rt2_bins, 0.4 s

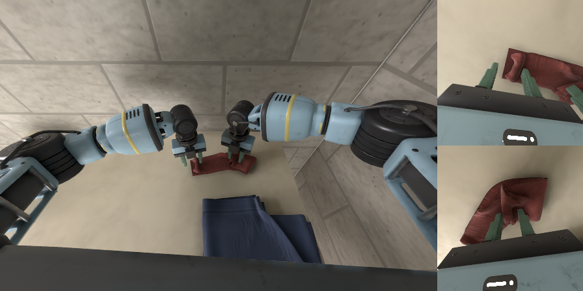R 547 -46 42, -1 0 -100, -37 -93 0, 33. L 519 124 41, 0 0 -100, 32 -95 0, 50. Base. Head 3 49. Camera 187 4 520, 66 3 -75, 5 -100 0

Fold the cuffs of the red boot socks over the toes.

0 128 119 158 128 128 128 179 128 128 128 128 128 128 138 128 128 128 128 128
